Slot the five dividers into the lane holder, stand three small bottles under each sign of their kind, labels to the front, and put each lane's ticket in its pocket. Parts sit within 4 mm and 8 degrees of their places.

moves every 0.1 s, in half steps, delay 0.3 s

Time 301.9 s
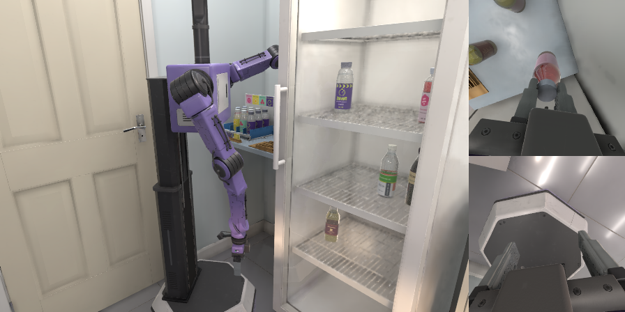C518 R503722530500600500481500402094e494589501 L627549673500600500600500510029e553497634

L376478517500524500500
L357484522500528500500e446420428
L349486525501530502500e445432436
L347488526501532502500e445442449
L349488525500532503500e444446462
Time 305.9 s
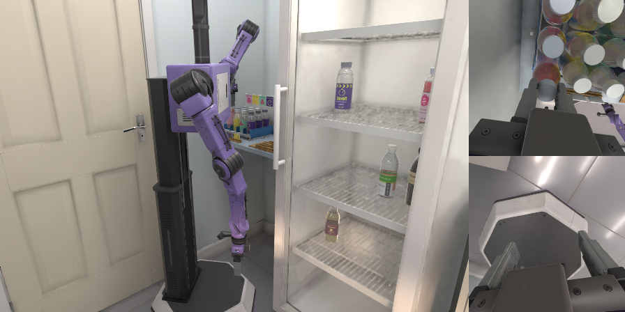C518 R503722530500600500481500402094e494589501 L496569715501600499562499421029e521466650

L499508498
hold
hold
hold
L499498498500500500515
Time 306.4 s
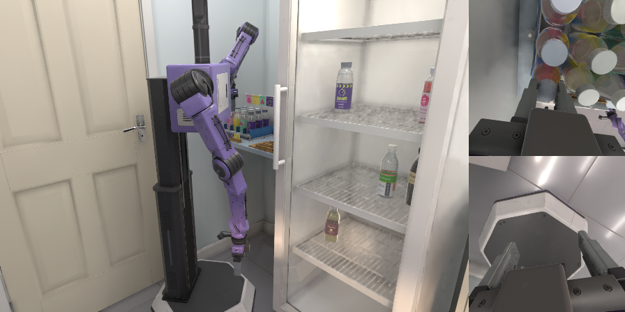C518 R503722530500600500481500402094e494589501 L496575715501600499562499421029e521468654

hold
hold
hold
L500492497500498500500
L499474496500494500500
L494464482500476500500e516492471
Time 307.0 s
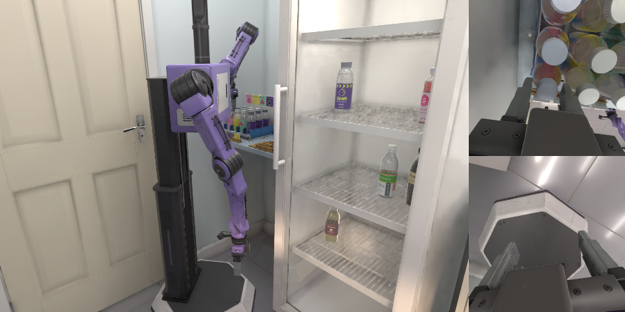C518 R503722530500600500481500402094e494589501 L496575715501600499562499421044e521468654

L485468464501446502500
L477482442501416502500
L474492432500400500500
L474504432500398500500e528504464
L475516439497406500500e528510477
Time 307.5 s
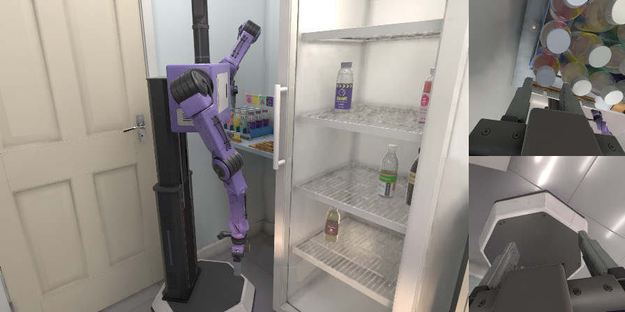C518 R503722530500600500481500402094e494589502 L495569711501600500577500437044e523467649

L481538454498428501472
L489566476498460501500
L496578491500486500500
L499574498
L500550500
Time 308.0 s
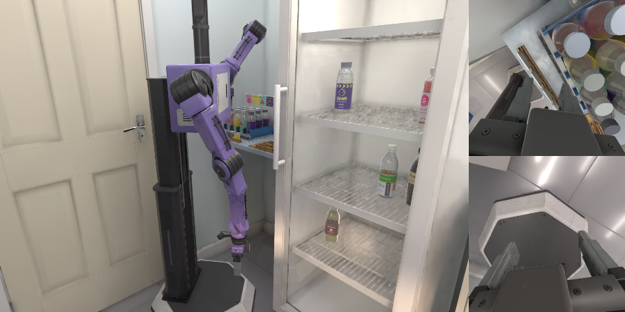C518 R503722530500600500481500402094e494589501 L490572698500600500600500499043e529468642

L500524500
hold
hold
L500500500
hold
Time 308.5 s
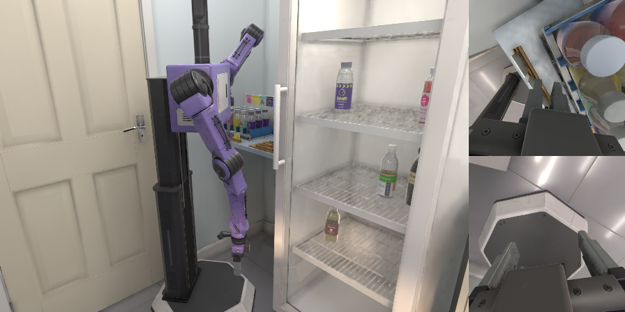C518 R503722530500600500481500402094e494589501 L489586697500600500600500505016e527471651

L502500499
L506500498 B498500501
L510498497 B497500503
R501500502500498500500 L515500496 B495500505
R502500503 L518500497500502500500 B493500507
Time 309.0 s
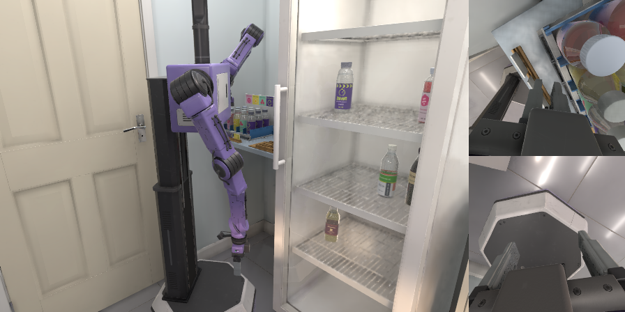C518 R503722530500600500481500402094e494589501 L489586697500600500600500505016e527471651

L526500495e514502485 B491500508
R501500504500498500500 L532500493500502500500e517502480 B490500510
L541500492499504498500e518500477 B489500511
R501500502 L546500491 B487500512
L553498491500504500500 B486500512
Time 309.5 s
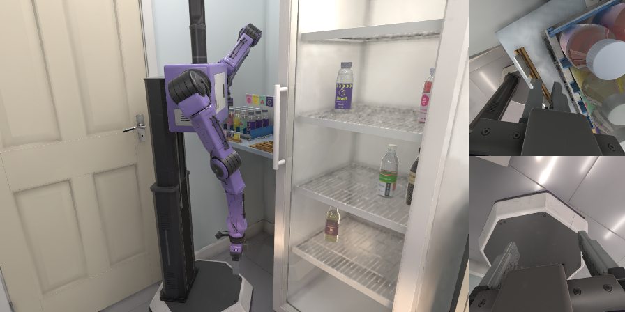C518 R500722532500600500484500401094e492589503 L487586697500600501600500507016e524471651

R501498502 L556498488500504500500 B485500514
R501500502500498500500 L560498487500506500500 B485500515
R501500502 L563500488500506500500 B484500515
L566500488500506500500 B484500515
L568500487499506498500e520502463 B483500515
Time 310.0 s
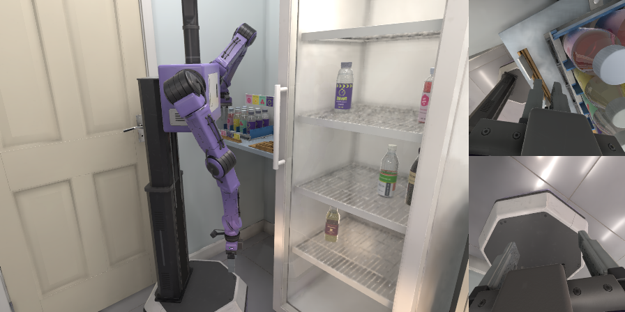C518 R495722536500600500490500401094e487589506 L486586698500600500600500508016e517471648

R500500500 L569500486499508498500e520504463 B483500516
R500500500 L569500486499508498500e520504463 B483500516
L568498487502506499500e517502465 B484500516
L568498487502506499500e517504465 B485500514
L568500487500506500500 B485500514
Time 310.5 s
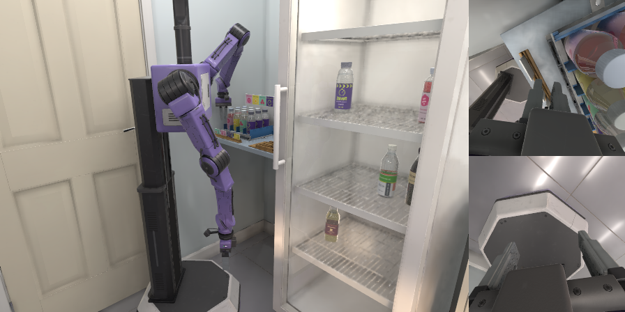C518 R487722540500600500496500400094e482589510 L485586698500600500600500508016e509471644

L565500487499508498500 B486500513
R499500498 L558500487499506498500 B487500512
L553500488500506500500 B489500511
R499500496500502500500 L549500489500506500500 B490500510
L547500490 B491500508
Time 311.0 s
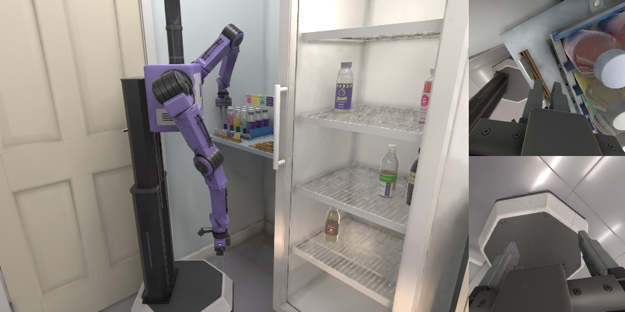C518 R481722543500600500501500400094e476589513 L485586698500600500600500508016e500472640

R499500496 L540498490500504500500 B492500506
R499500498500502500500 L533498491500504500500e508506481 B494500505
R498500497 L524500492e508506487 B496500503
L518500494e506504491 B498500502
R500500497500502500500 L514500495500502500500e502502496
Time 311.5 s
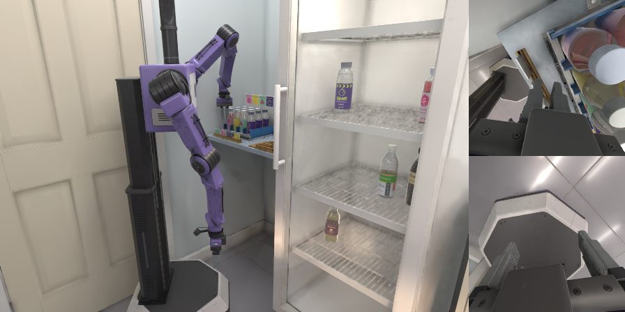C518 R476722544500600500504500400094e473589514 L487586698500600500600500507016e495473637

R500500497 L510500497e500500497
L506500498500502500500e500500497
R499500498 L503500498e500500497
hold
hold
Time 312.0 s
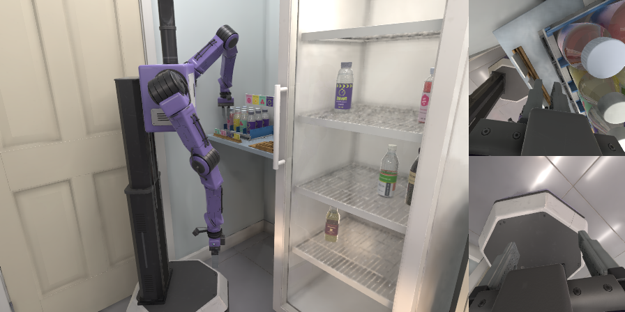C518 R476722543500600500503500400094e472588514 L489586697500600500600500506016e494474636

hold
L496510488500482500500
L488522474500462500500
L481540454500434500500
L475548443500418500500e512512489
L478546447500422500500e511512492
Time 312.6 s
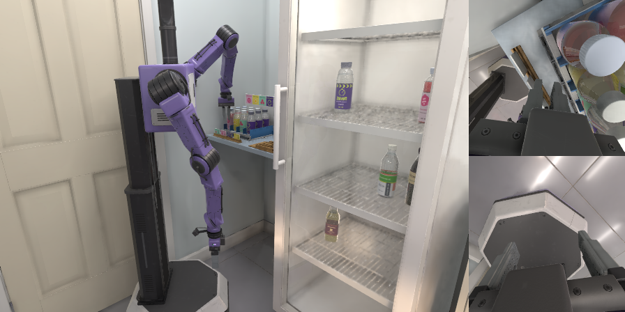C518 R475722543500600500503500400094e472589513 L489586696500600500600500509016e494474635

L483532460500442500500e508508497
L492518479500468500500e503504500
Le501502502
L499502498
hold
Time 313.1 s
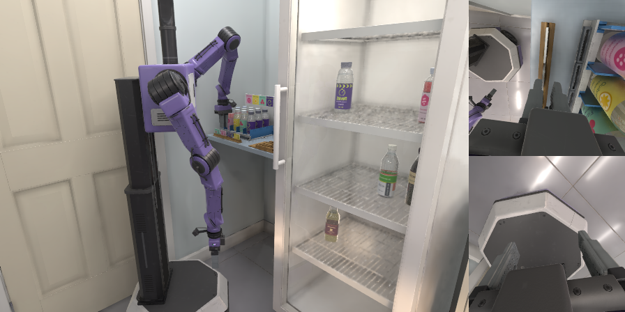C518 R475722543500600500503500400094e472589513 L485596686500600500581500559016e496476633

hold
L500510500
L500520500499500498500
L500526500
L500524500
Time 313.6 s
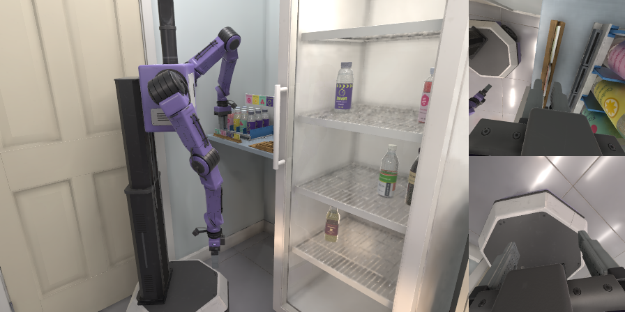C518 R475722543500600500503500400094e472588513 L484597685500600500577500563016e497476633

L500516500
hold
hold
hold
L500498500500500500484
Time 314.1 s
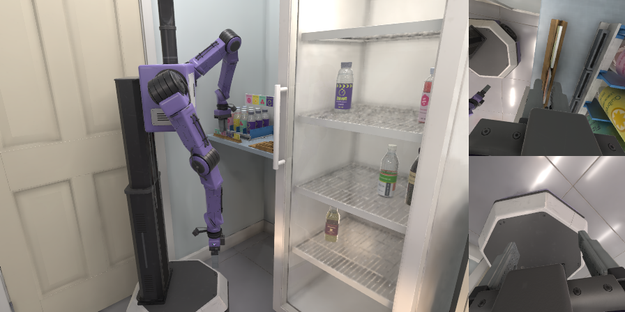C518 R475722543500600500503500400094e472588513 L484602685500600500577500563016e497478638

hold
L500500500
hold
L500490500
L500472503
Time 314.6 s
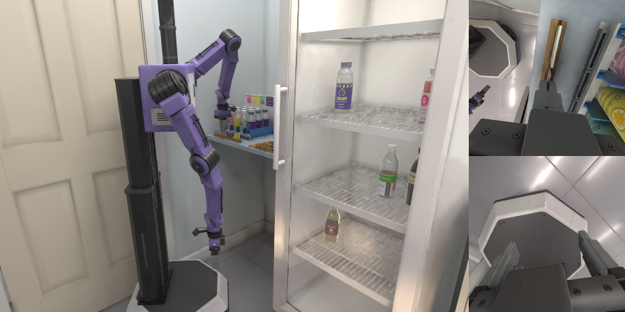C518 R475722543500600500503500400094e472588513 L485601685500600500577500563002e497478638

L500450510503500500500e490482463
L502434523506500498500e487476455
L503436545512500496500e487482470
L505458571520500493500e491492502
L507492587522502493500
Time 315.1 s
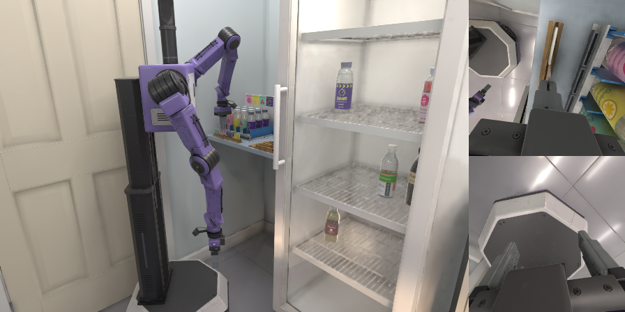C518 R475722543500600500503500400094e472588513 L485595686500600501577499563002e496476635

L506522588522502493500
L504540569519500496500
L503544540513500498500
L502534516
hold
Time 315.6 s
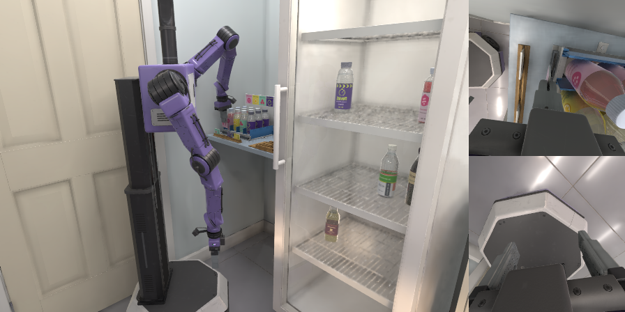C518 R475722543500600500503500400094e472589513 L486591702505599515578487562002e495475637

L500504500502500499500
hold
hold
hold
L500508500
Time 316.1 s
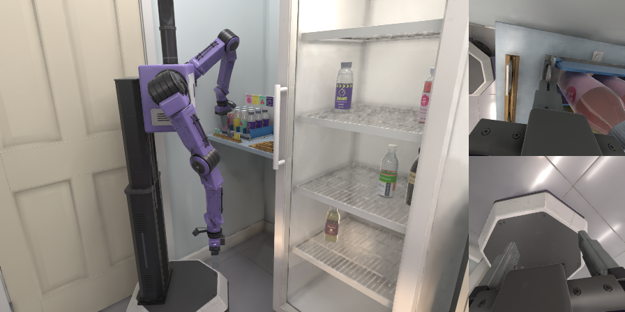C518 R475722543500600500503500400094e472589513 L486596706506598519577483561002e495477644

L502514499e508510507
L503514498
L505508496499500498500
L502506499494500495500
L498506501487500490500
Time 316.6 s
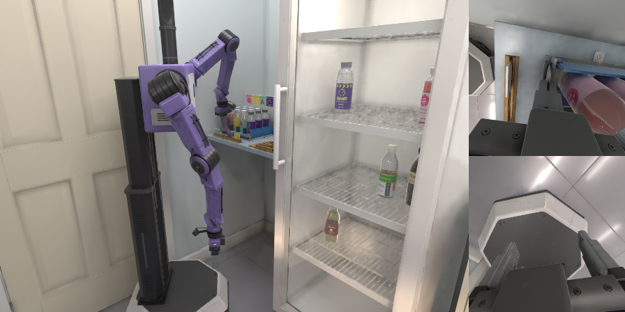C518 R475722543500600500503500400094e472589513 L486598706506598519577483561002e495478645

L497510502484500489500
L498510504488500491500
L500506503494500495500
hold
hold
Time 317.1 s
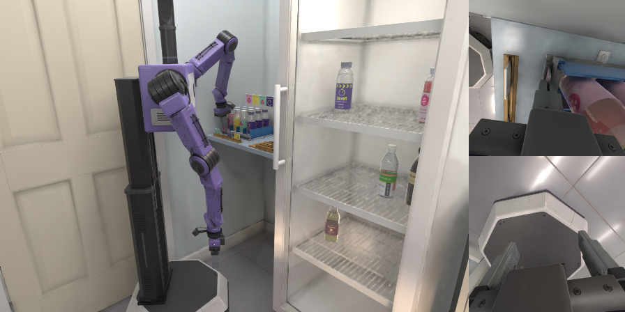C518 R475722543500600500503500400094e472588513 L486600706512599512576483562002e494478650

hold
hold
L500500500500500500512
hold
hold
hold
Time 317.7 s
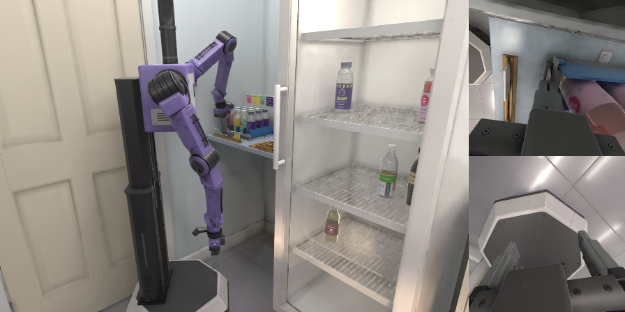C518 R475722543500600500503500400094e472588513 L486600706513599510576483563002e492478653

L500490500
L500472500
L505462486498500501500
L515466459498500504500e506480441
L527480425495500506500e514486422
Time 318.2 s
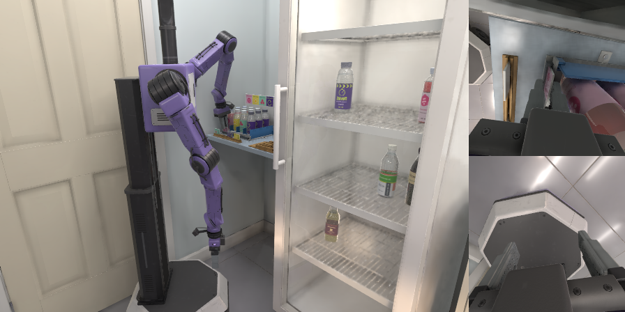C518 R475722543500600500503500400094e472588513 L486600706513599510576483563014e492478653

L541494397493500508500e517490405
L549502379492500509500e515494396
L552508372491500512500e510498393
L549510371491500512500e504502395
L545510377490500510500e492498412
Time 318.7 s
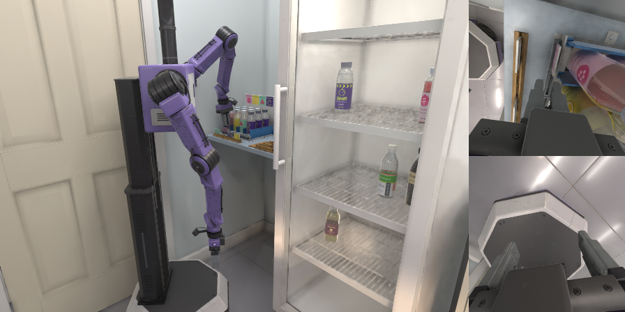C518 R475722543500600500503500400094e472589513 L491594695510599508576487563014e494474639

L538508394492502509500e483488443
L532506422492502506500e481482474
L520504453495500504500e485486494
L510502477e491492502
Le497496502
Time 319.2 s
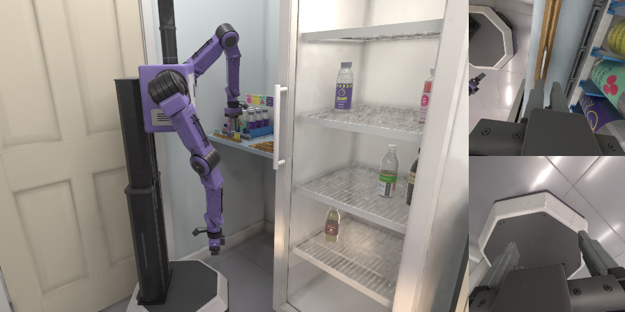C518 R475722543500600500503500400094e472589513 L501596667502600502577497564014e494473617

hold
hold
hold
L501510502
L501520502
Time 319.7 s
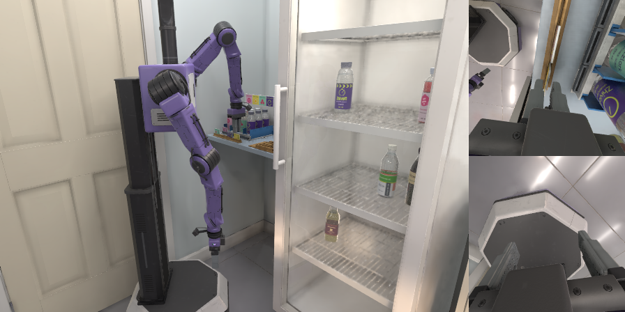C518 R475722543500600500503500400094e472589513 L504597661500600500577500564014e492472616

L500526500
L500524500
L500516500
hold
hold
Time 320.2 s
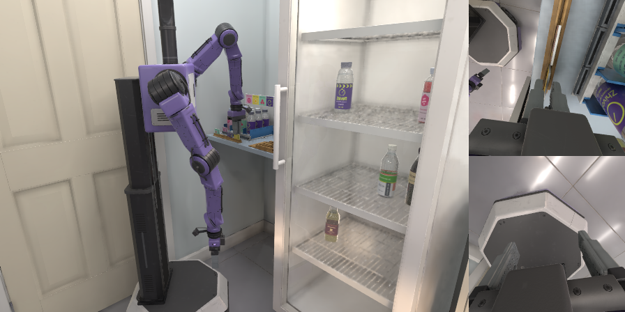C518 R475722543500600500503500400094e472589513 L504600661500600500577500564014e494473618

hold
L500500500500500500486
hold
hold
hold
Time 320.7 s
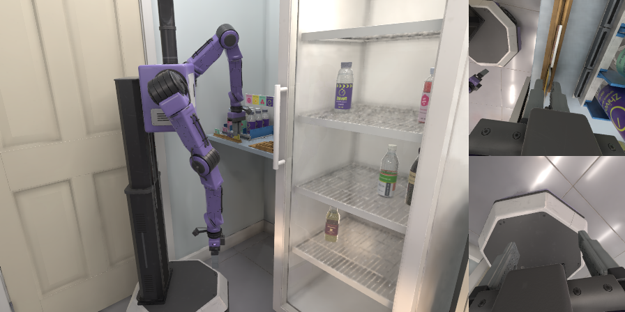C518 R475722543500600500503500400094e472589513 L504601661500600500577500564013e495474620

L499496498
L497478500
L498456501
L498442507e461464481
L495442516502500499500e458462497
L489464546508500497500e471470529
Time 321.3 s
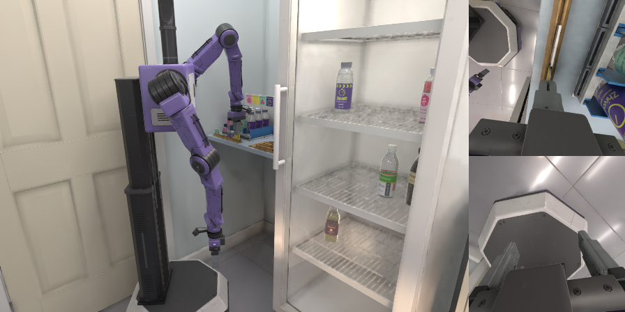C518 R475722543500600500503500400094e472589513 L504599661500600500577500564002e494473619

L482488576512500496500e490486550
L477508597516500495500
L475516603519502496500
L475520603519502496500
L476520598519500496500
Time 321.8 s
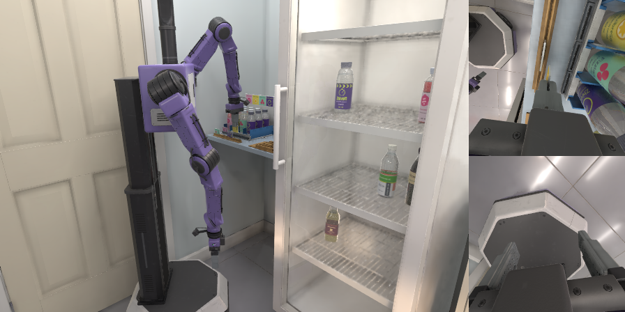C518 R475722543500600500503500400094e472588513 L502591670502600505577495563002e487466621

L480522580515500496500
L485522556510500497500
L491516532
L497506512504500499500
hold
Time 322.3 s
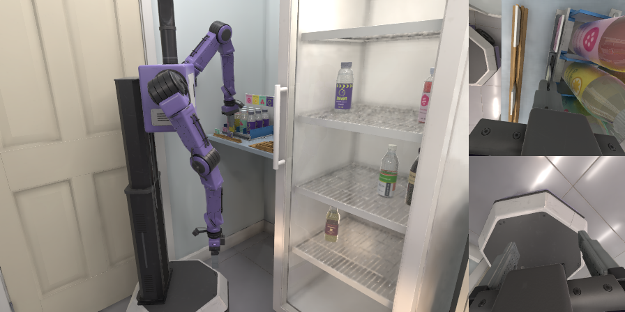C518 R475722543500600500503500400094e472589513 L497595691506598517577485562002e486467641

hold
hold
L500508500
L502514499
L503512498
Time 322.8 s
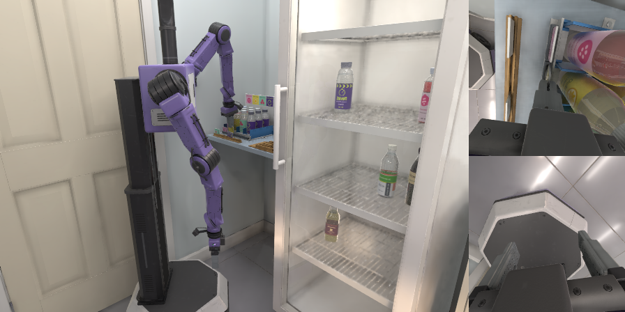C518 R475722543500600500503500400094e472589513 L496597694506598520577483561002e485468646

L504506495497500500500
L502506496491500494500
L500508500487500490500
L498510504486500488500
L498510504488500491500
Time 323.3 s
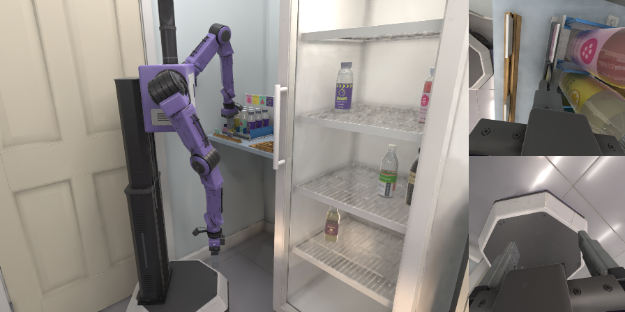C518 R475722543500600500503500400094e472589513 L496599694507598519577483561002e485469648

L498508501494500495500
hold
hold
hold
L499500498498500501512
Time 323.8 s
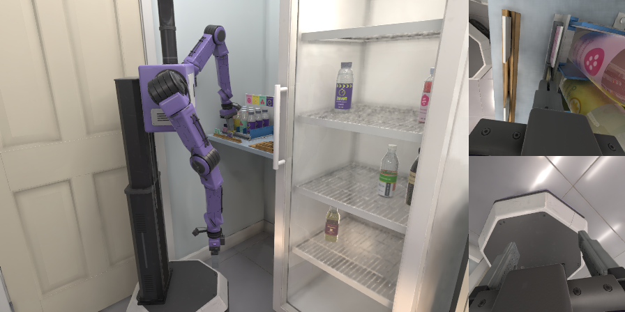C518 R475722543500600500503500400094e472589513 L496601694513599511576483563002e478469658

hold
L500500500500500500500
hold
L500496500
L497482500
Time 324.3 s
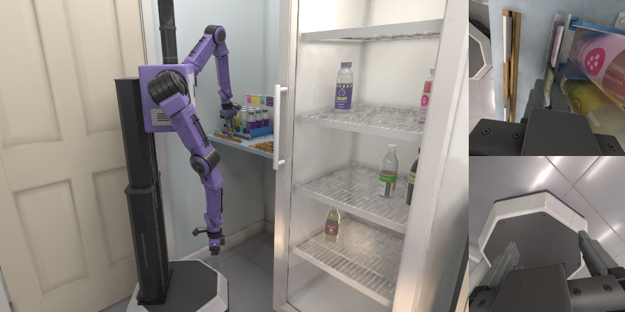C518 R475722543500600500503500400094e472589513 L496601694513599510576484563014e479469658

L490466500498500501500
L462456503495500506500
L435460506490500513500
L412480508488500517500e517502482
L406504510486500518500e516514511
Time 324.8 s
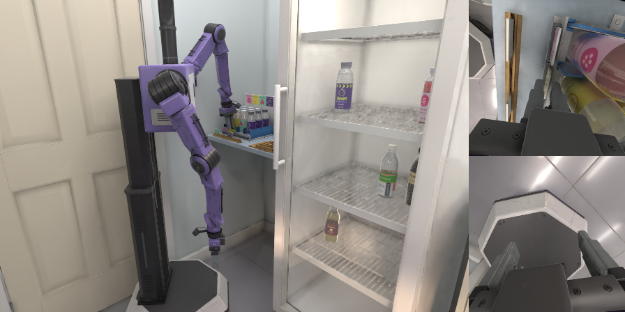C518 R475722543500600500503500400094e472589513 L495597695513599510576484563014e478467655

L424522509488500514500e510520527
L452526506492500509500
L478516501
L492506499500500503500
hold
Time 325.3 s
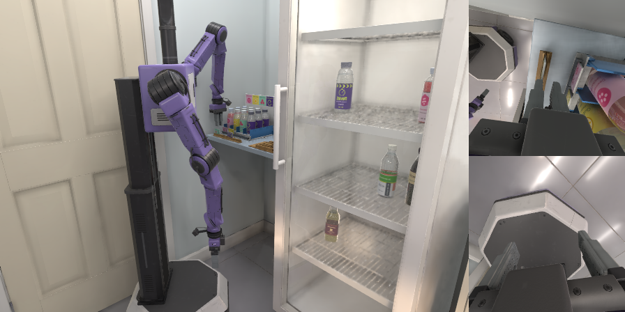C518 R475722543500600500503500400094e472588513 L477595696502600500577498563014e481467653

hold
hold
hold
hold
L500510500
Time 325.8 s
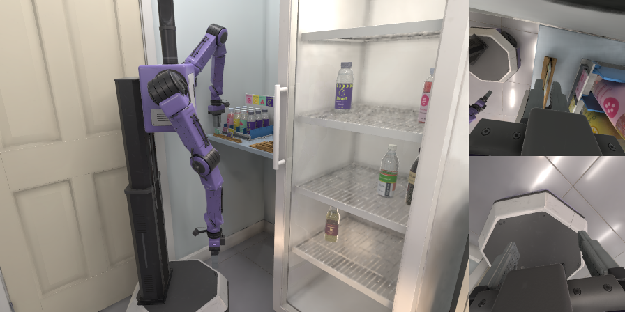C518 R475722543500600500503500400094e472589513 L475597696500600500577500563014e481469655

L500520500
L498526501
L500524503
hold
hold
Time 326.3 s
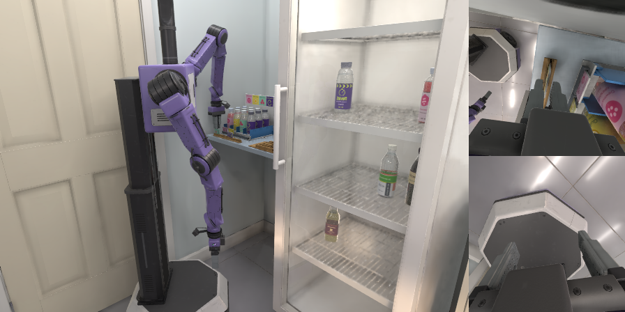C518 R475722543500600500503500400094e472589513 L475599696500600500577500564014e481470657

L500500497
L499500498500500500486
L500500500
hold
hold
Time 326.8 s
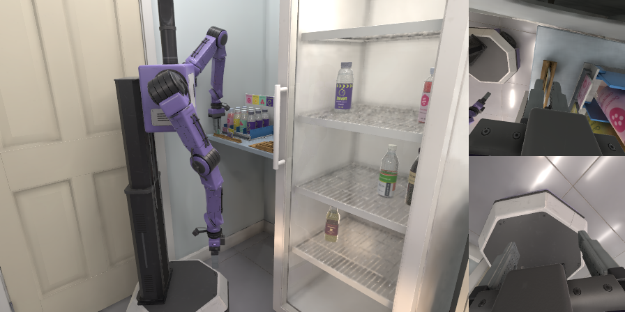C518 R475722543500600500503500400094e472589513 L475601697500600500577500563014e481471660

L500498500
L500480497
L504460492502500499500
L517446475506500498500
L533446458508500497500
L550464440510500497500
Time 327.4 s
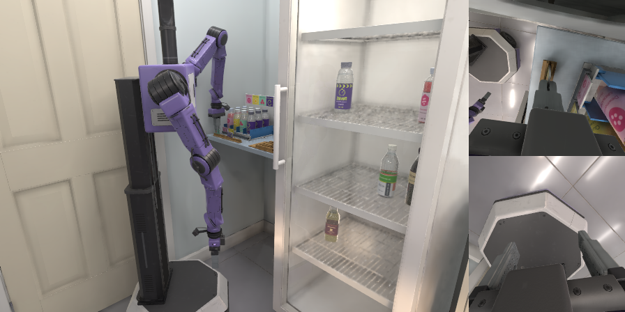C518 R475722543500600500503500400094e472589513 L475601697500600500577500563002e481471659

L564486435512500496500
L575504447515502496500
L585508464515502494500
L593512481515502494500
L592514494514500495500
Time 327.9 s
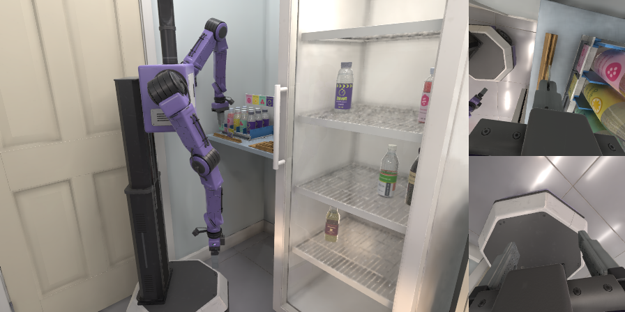C518 R475722543500600500503500400094e472589513 L483591687502600507577494563002e481464641

L574520500511500494500
L550522500
L523516500503500498500
L507508502
hold
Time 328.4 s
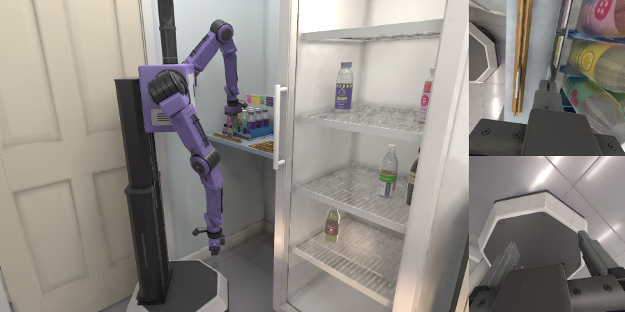C518 R475722543500600500503500400094e472589513 L503594682505598518577484561002e489468631

hold
L499506498
L499512498
L500514497
L505508496499502498500
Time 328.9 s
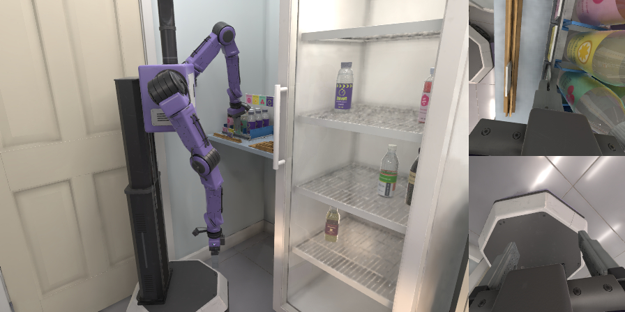C518 R475722543500600500503500400094e472589513 L506597682506598520577483561002e490469632

L502506499492500493500e486494538
L498506501487500490500
L497510502484500489500
L498510504488500491500
L500506503494500495500
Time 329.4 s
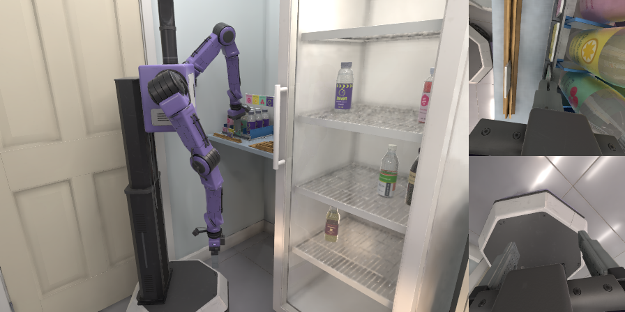C518 R475722543500600500503500400094e472589513 L506599682507598519577483561002e490470636

L500502500
hold
hold
hold
L500500500499500498512
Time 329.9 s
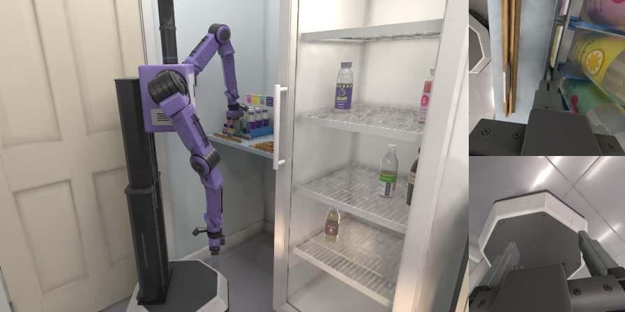C518 R475722543500600500503500400094e472589513 L506600683513599511576483562002e485468648

hold
hold
hold
L499490498
L498474497
